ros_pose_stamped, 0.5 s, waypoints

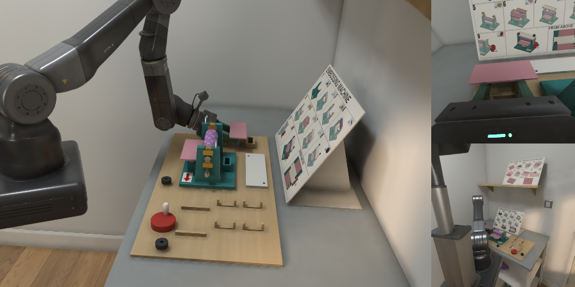R 651 144 39, 85 -37 -37, -40 -91 0, 52. Base. Camera 153 -971 600, 33 84 -44, 94 -35 3
pose: {position: {x: 0.6512, y: 0.1441, z: 0.0387}, orientation: {x: 0.811, y: -0.172, z: 0.548, w: 0.114}}
gripper: {position: 0.0523}
base: {forward: 0.0000, left: 0.0000, turn_left: 0.000}

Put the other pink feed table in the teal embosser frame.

pose: {position: {x: 0.6479, y: 0.1452, z: 0.0335}, orientation: {x: 0.878, y: -0.187, z: 0.431, w: 0.090}}
base: {forward: 0.0006, left: 0.0007, turn_left: 0.000}
